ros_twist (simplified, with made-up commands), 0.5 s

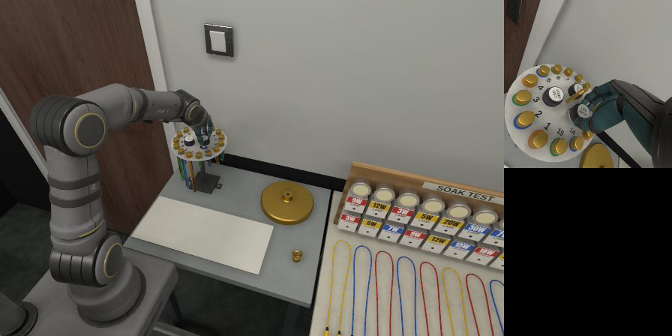R 547 -23 233, 2 0 -100, 100 0 2, 23, tips 13 22 104, 20 58 105, 5 57 106. Base. Camera -151 -391 847, 69 21 -69, 30 -95 1

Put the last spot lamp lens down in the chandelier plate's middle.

twist: {linear: {x: 0.000, y: 0.001, z: -0.017}, angular: {x: 0.00, y: 0.00, z: 0.00}}
gripper: {position: 0.008}
thumb: {thumb_x: 0.000, thumb_y: 0.000, thumb_z: 0.000}
index: {index_x: -0.002, index_y: -0.002, index_z: -0.001}
middle: {middle_x: 0.000, middle_y: 0.000, middle_z: 0.000}
cmd_vel: {linear: {x: 0.000, y: 0.000}, angular: {z: 0.000}}
